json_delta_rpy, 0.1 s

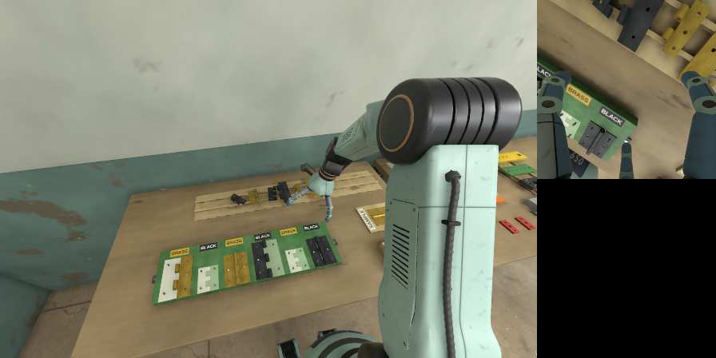R 463 -54 934, -1 25 -97, 0 -97 -25, 142, tips 0 -88 143, 76 43 143, -76 44 143. Base. Head -12 46. Camera 51 194 1538, 68 -14 -72, -20 -98 0

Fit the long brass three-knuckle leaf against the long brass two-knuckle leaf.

{"arm": {"position": {"x": 24.9, "y": -7.8, "z": -2.8}}}
